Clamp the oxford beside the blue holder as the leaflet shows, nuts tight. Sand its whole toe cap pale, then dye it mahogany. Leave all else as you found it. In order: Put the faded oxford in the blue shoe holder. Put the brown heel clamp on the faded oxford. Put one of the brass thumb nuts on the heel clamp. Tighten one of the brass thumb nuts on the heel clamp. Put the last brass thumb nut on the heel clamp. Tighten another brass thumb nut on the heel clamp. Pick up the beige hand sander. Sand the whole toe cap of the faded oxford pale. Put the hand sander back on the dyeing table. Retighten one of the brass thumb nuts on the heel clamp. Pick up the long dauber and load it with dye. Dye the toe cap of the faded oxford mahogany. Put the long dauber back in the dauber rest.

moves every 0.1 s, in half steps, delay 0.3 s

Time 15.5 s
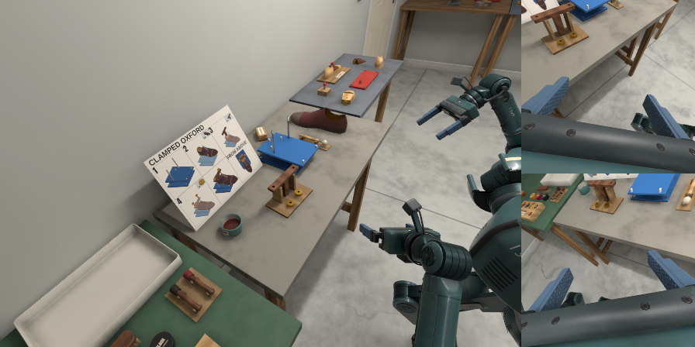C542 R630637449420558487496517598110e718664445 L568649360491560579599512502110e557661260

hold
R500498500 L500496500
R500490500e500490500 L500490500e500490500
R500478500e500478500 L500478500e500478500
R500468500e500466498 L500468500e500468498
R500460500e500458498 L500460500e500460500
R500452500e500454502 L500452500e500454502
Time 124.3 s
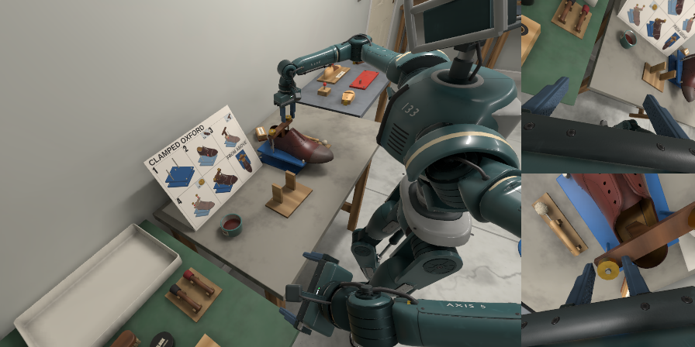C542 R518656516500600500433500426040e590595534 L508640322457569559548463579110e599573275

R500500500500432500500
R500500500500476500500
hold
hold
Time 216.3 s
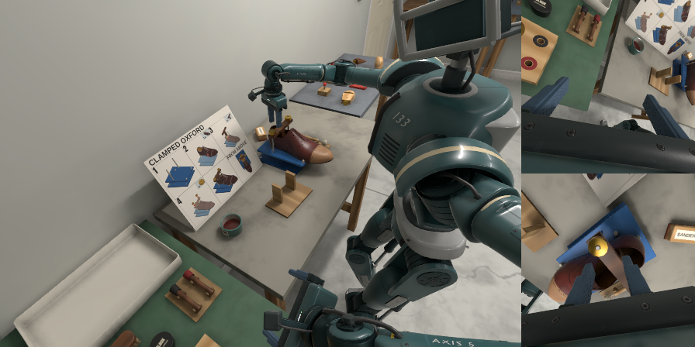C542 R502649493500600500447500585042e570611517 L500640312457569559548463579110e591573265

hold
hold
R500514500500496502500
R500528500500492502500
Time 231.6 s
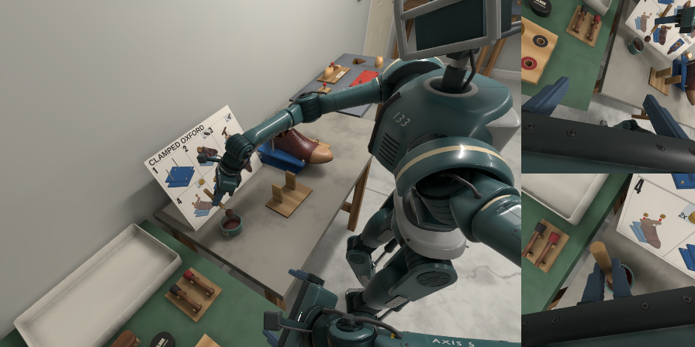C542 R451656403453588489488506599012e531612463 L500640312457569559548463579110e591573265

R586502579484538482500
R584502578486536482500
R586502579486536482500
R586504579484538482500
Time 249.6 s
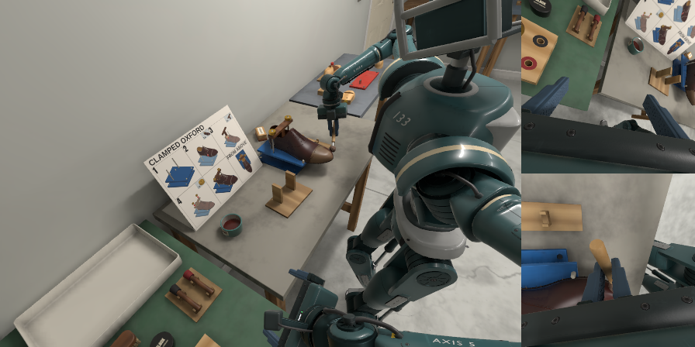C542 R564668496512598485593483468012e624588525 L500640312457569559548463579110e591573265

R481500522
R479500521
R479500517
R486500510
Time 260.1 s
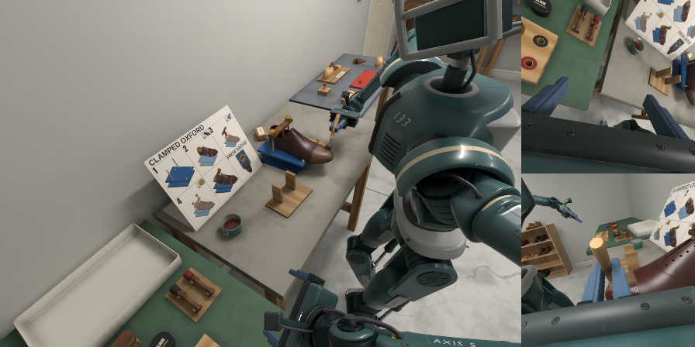C542 R559652483441499419419500559012e635592522 L500640312457569559548463579110e591573265

R477500517
R491502505
R507506493
R518506484
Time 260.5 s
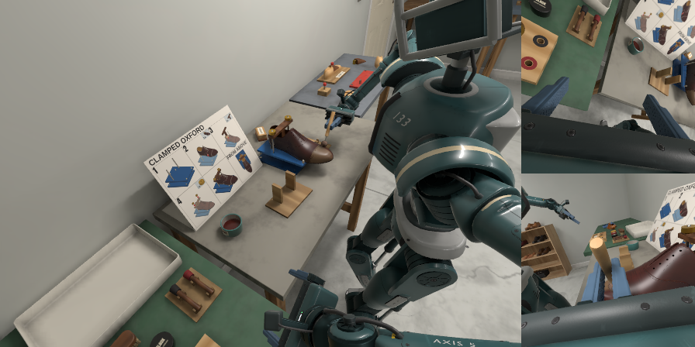C542 R555651487441499419419500559012e633593523 L500640312457569559548463579110e591573265

R521508481
R521506479
R519506480
R519506480
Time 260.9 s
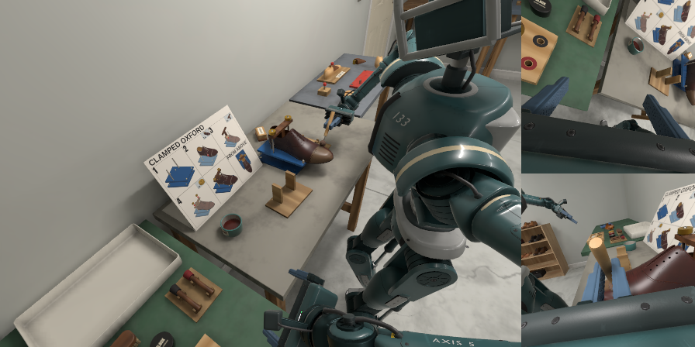C542 R556652486440500420420498560012e634592523 L500640312457569559548463579110e591573265

R519506480
R517508480
R517510480
R515512480
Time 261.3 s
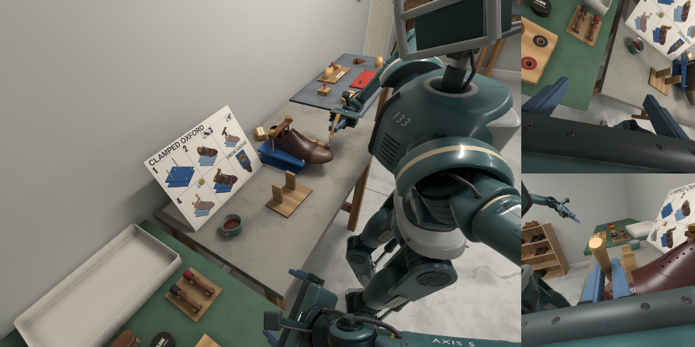C542 R559652482440499420420499560012e635591522 L500640312457569559548463579110e591573265

R513514480
R511516481
R508516487
R500506498
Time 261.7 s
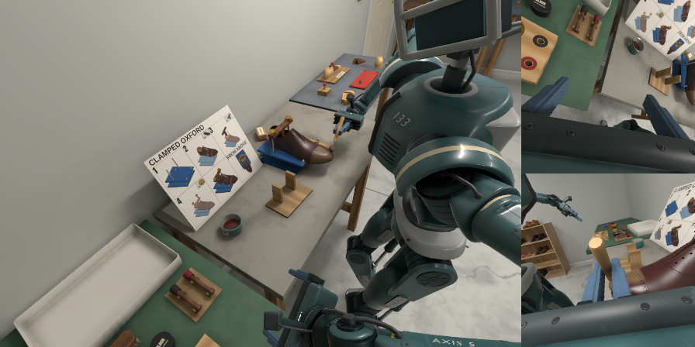C542 R563654479440499420420499560012e636591522 L500640312457569559548463579110e591573265

R493496509
R486490516
R483488520
R483490522502502502500
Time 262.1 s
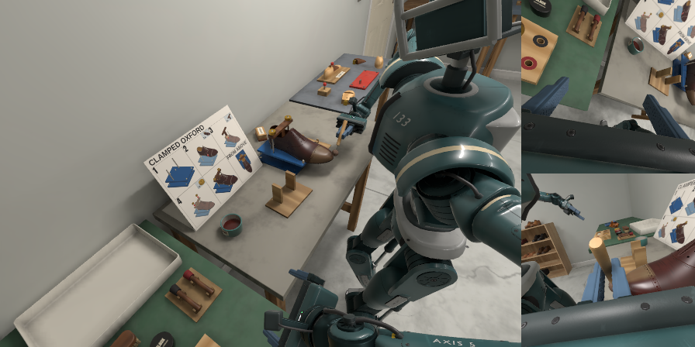C542 R565656476441500420420500559012e635591522 L500640312457569559548463579110e591573265

R481492522
R481494522
R479496521
R479498519
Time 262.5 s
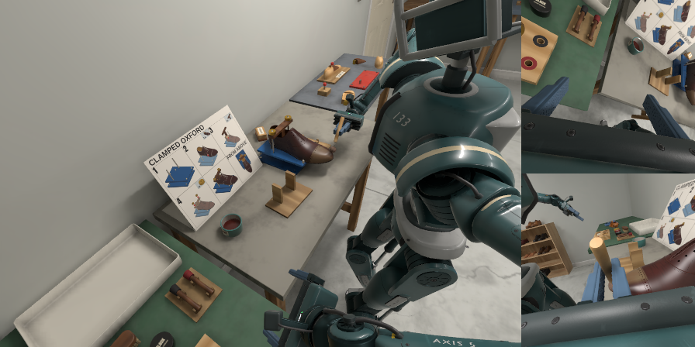C542 R562653479441500419419500559012e636591522 L500640312457569559548463579110e591573265

R477500519
R477500519
R477498521
R477498521
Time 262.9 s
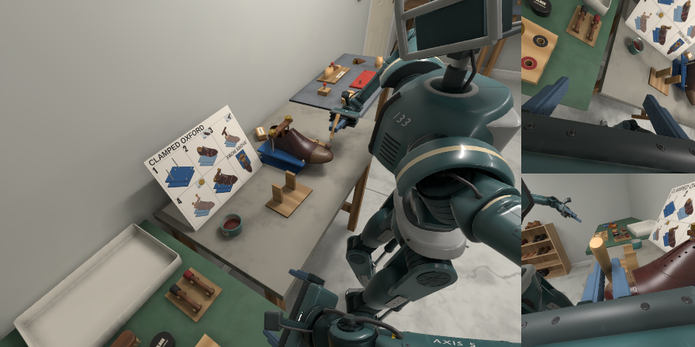C542 R559652483441500419419500559012e634592522 L500640312457569559548463579110e591573265

R477500517
R484500510
hold
hold
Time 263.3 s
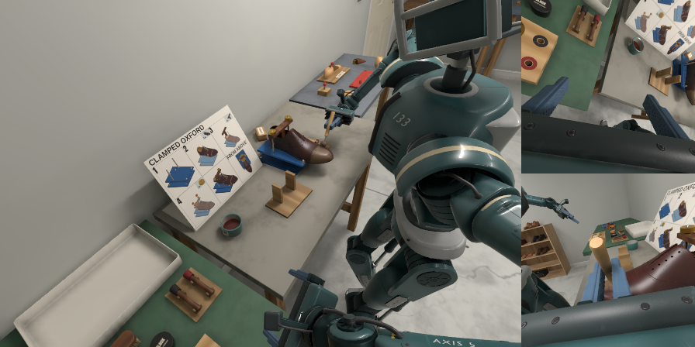C542 R554651487441500420420499559012e632593523 L500640312457569559548463579110e591573265

R498502502
R500502500
R507504495
R514506486
R521508481501500496500e517500494
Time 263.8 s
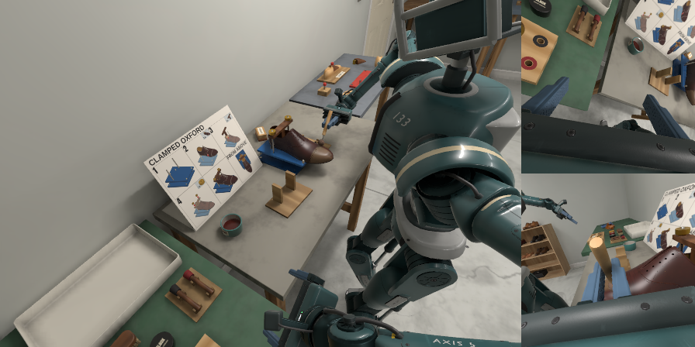C542 R553651488440500420420499560012e632593524 L500640312457569559548463579110e591573265

R521508479
R521508479500498498500
R521508481
R519508478
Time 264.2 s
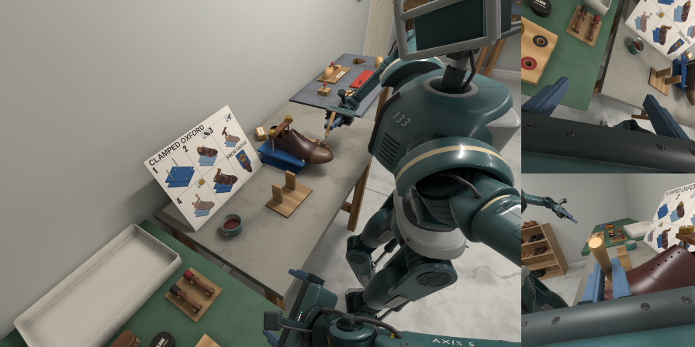C542 R556652485439500420420499561012e635592522 L500640312457569559548463579110e591573265

R519508478
R519508478
R517510478
R515510480
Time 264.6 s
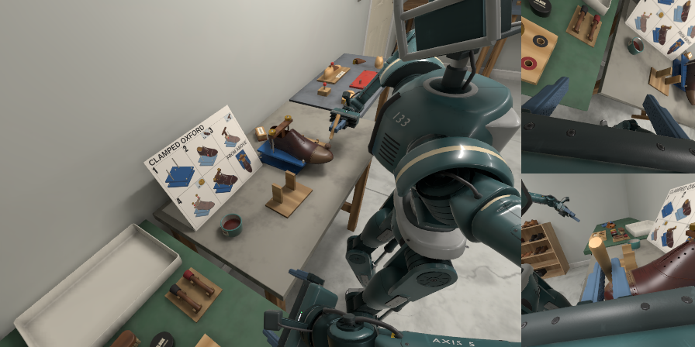C542 R559653482439500420420498561012e636592522 L500640312457569559548463579110e591573265

R515514480
R513518480
R506516485
R501508496
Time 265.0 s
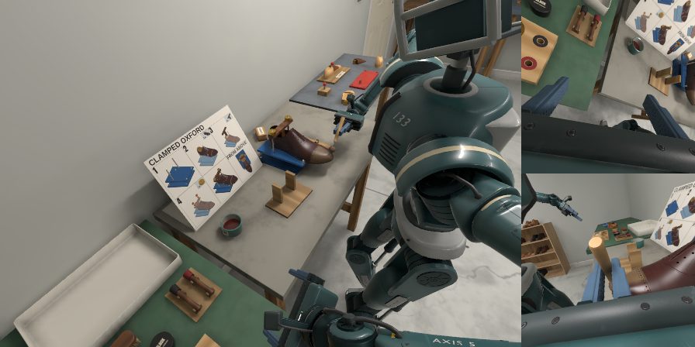C542 R563654478440500420420499560012e637591521 L500640312457569559548463579110e591573265

R493498509
R488490516
R485490520
R483490522
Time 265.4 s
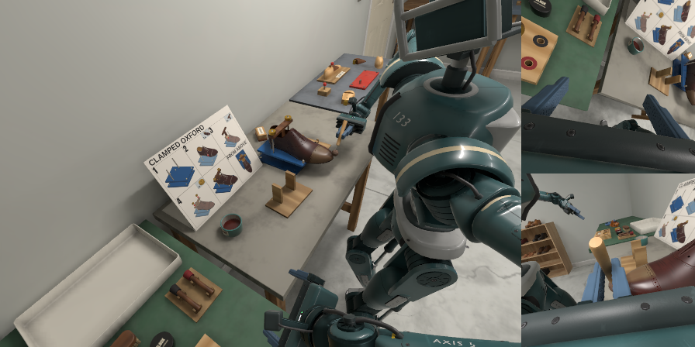C542 R564656476441500419419500559012e636592522 L500640312457569559548463579110e591573265

R481492522
R479494521
R479496521
R479498521
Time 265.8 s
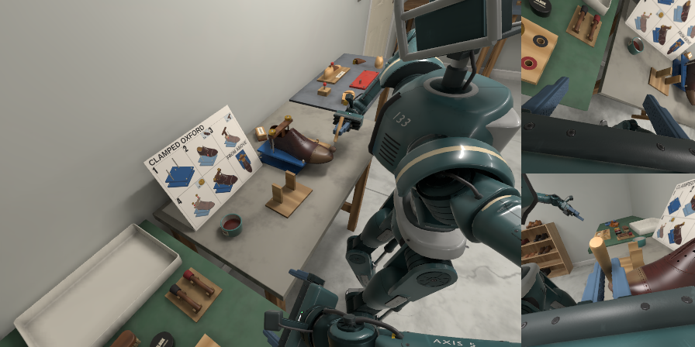C542 R562653479441500419419501559012e636591522 L500640312457569559548463579110e591573265

R477500523
R477500521
R477500519
R477500519
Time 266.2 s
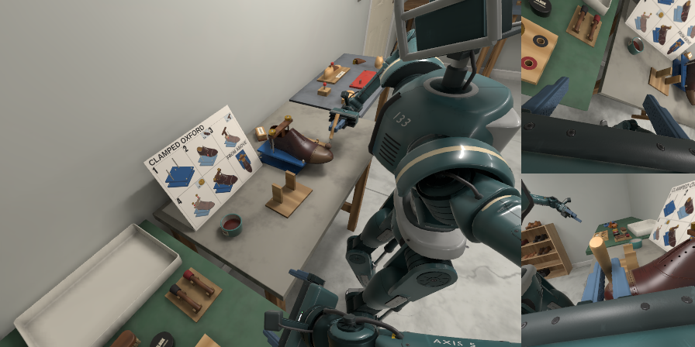C542 R558652483441500419419500559012e635592522 L500640312457569559548463579110e591573265

R477500519
R491504507
R507506495
R516508486
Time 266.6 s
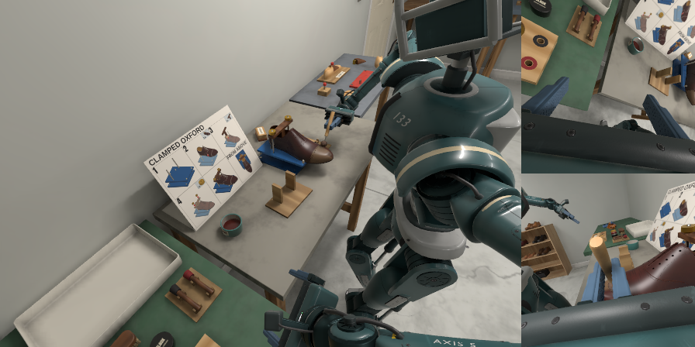C542 R554651487441500419419500559012e633593523 L500640312457569559548463579110e591573265

R519510480
R521510477
R521510477
R521510479
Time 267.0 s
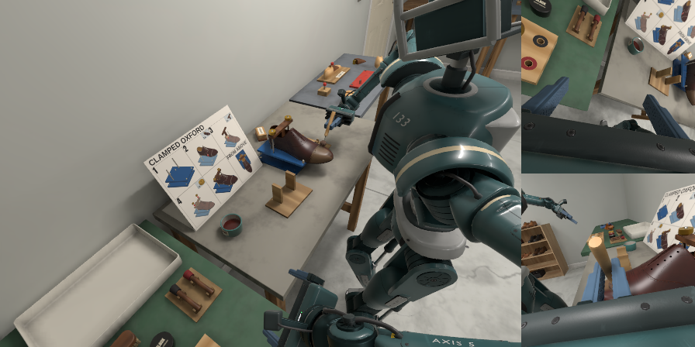C542 R555651486439499421421498561012e634593523 L500640312457569559548463579110e591573265

R519510478
R519512478
R517512478
R515510480
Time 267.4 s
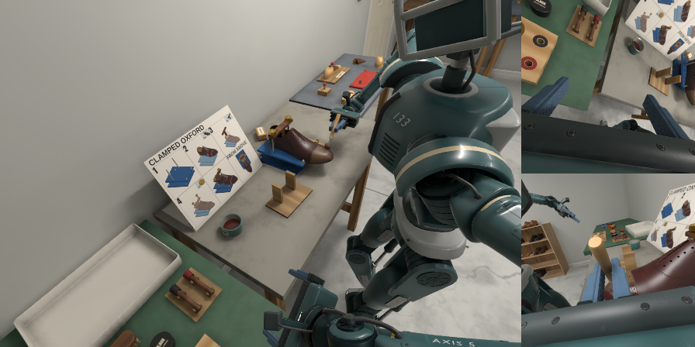C542 R560653482439500420420498561012e636591522 L500640312457569559548463579110e591573265

R515514480
R511518479
R506516483
R501508496
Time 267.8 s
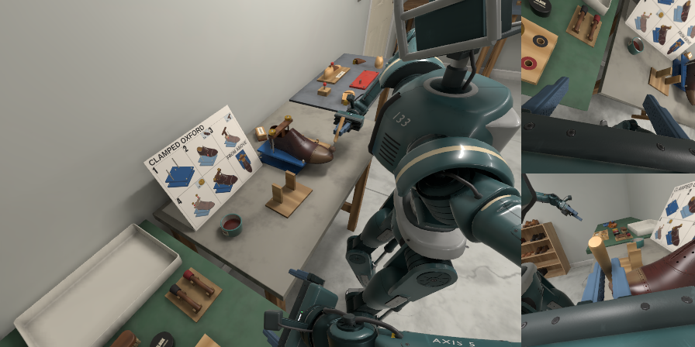C542 R563654478440500420420499560012e636591522 L500640312457569559548463579110e591573265

R493498509
R487490518
R485488522
R483490520
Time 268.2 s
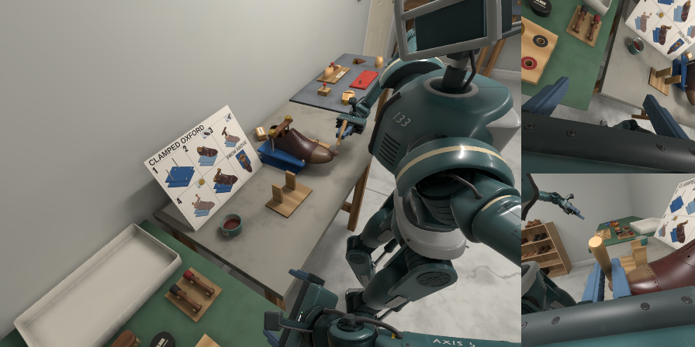C542 R564656476441500419419500559012e635592522 L500640312457569559548463579110e591573265

R481492520
R479494521
R481496522
R479498519
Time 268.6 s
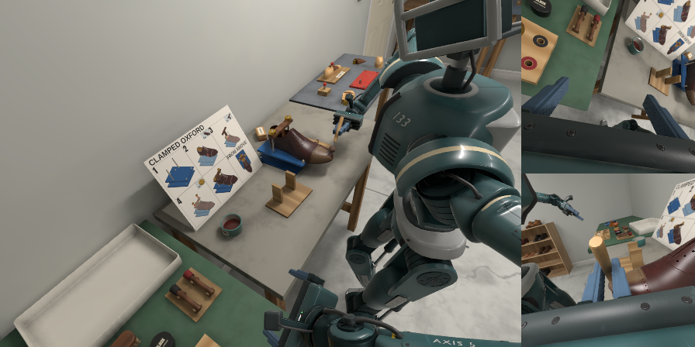C542 R562654479441500419419500559012e636591522 L500640312457569559548463579110e591573265

R479498519
R477498519
R477498519
R479500519
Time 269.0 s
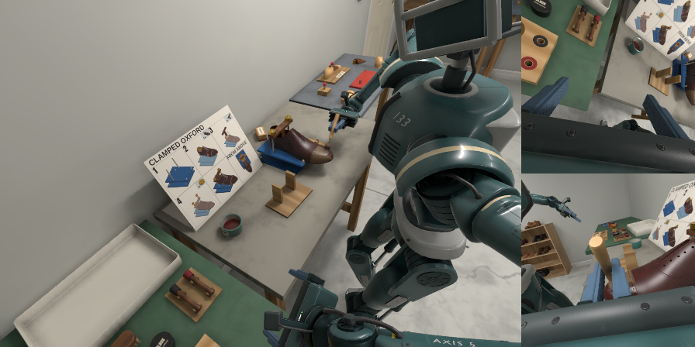C542 R558652484441500419419500559012e634592523 L500640312457569559548463579110e591573265

R479500517
R484500512
hold
hold
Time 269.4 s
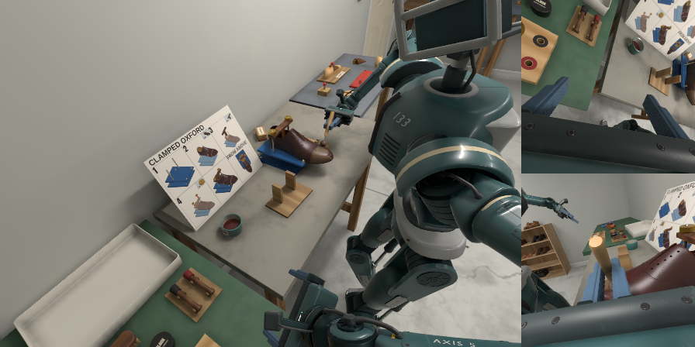C542 R554652487441500419419500559012e632593523 L500640312457569559548463579110e591573265

hold
R502490502
R505476505
R510474503
R508482503500500500500
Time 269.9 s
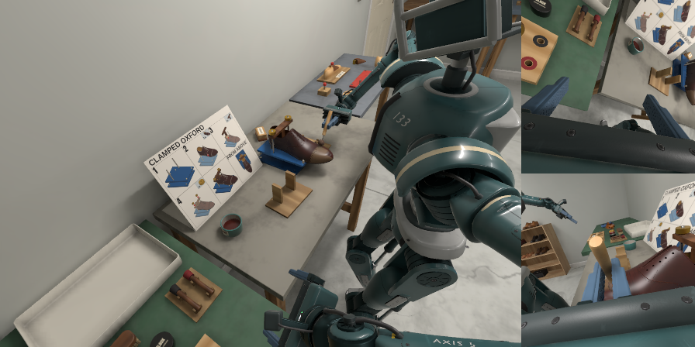C542 R553651488440500420420500560012e632593524 L500640312457569559548463579110e591573265

hold
R500498500
hold
hold
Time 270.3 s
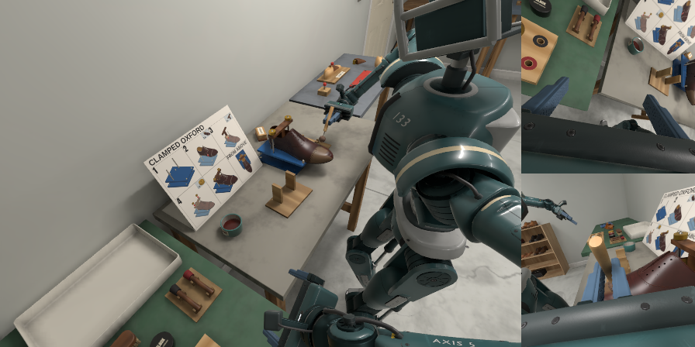C542 R554647489440501420420499560012e636591522 L500640312457569559548463579110e591573265

R484496488503502496500
R465492475505502493500e504506499
R443488460510504489500
R427486447512506486500
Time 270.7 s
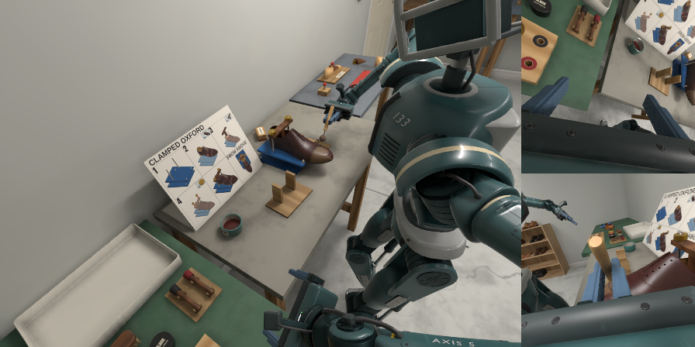C542 R554647489440501420420500560012e636591522 L500640312457569559548463579110e591573265

R414484439515508482500
R410482437517508480500
R408482435517508480500
R410486435515508482500
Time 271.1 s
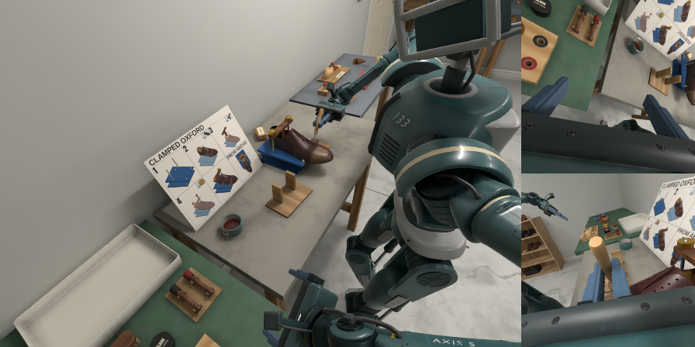C542 R540644479438513423422502563012e635592522 L500640312457569559548463579110e591573265

R421490444512508486500
R434494454510508487500
R439494457510506489500
R441496457510506489500e420504507
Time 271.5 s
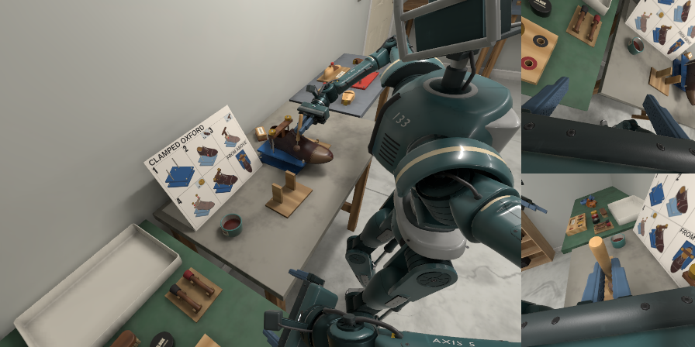C542 R521641465437530429426505567012e623595526 L500640312457569558548463579110e591573265

R441500459508506489500e413486504
R441502459508506489500e405470499
R441504459510508487500e404466491
R439502457512508488500e405470485
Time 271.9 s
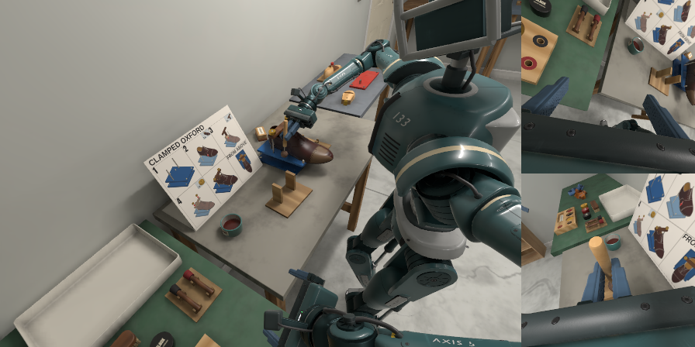C542 R507640455436540434430506571012e608599528 L500639312458569559548463579110e591573265

R435504457510508487500
R426508449512508486500
R417516442515510482500
R412524439515512482500e380492433
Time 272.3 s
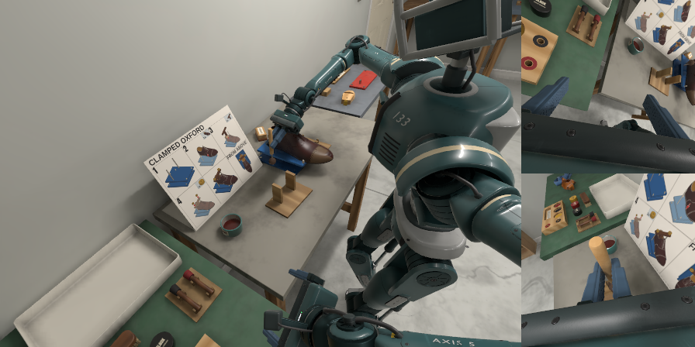C542 R494640446437550440434506575012e587593526 L500639312457569558548463579110e591573265

R410530437515512482500e386494421
R412536439517512482500e392496408
R415544442516512484500e406502404
R417548442514512484500e416512395
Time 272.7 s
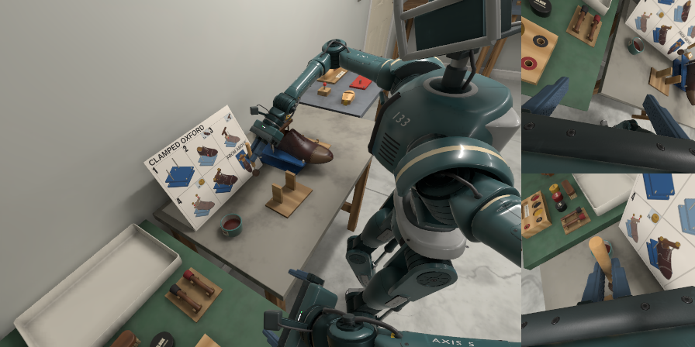C542 R476644433441564451440506580012e562591515 L500640312457569558548463579110e591573265

R415550442514510484500e422522382
R423546447514510484500
R434540454514510488500
R454528469509508491500
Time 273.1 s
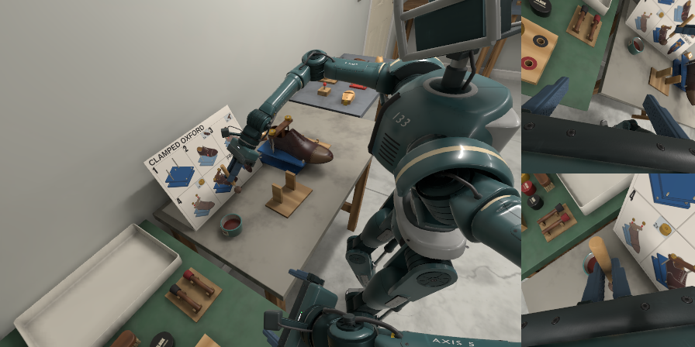C542 R455655418447577465448503586012e537593487 L500640312457569558548463579110e591573265

R472516482505504495500
R487508494
hold
hold
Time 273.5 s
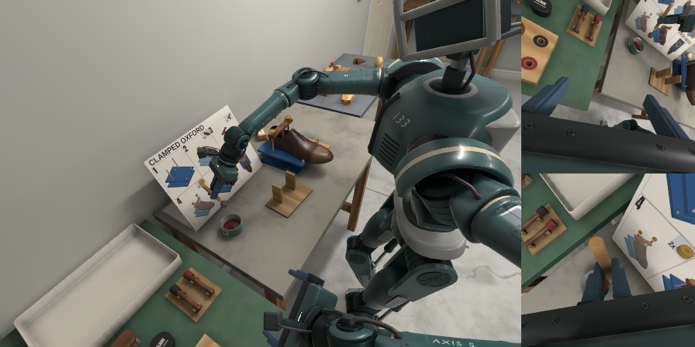C542 R445661411451583473453501588012e530597470 L500640312457569558548463579110e591573265

R510504483
R519508466500500498500
R525512455
R525514455
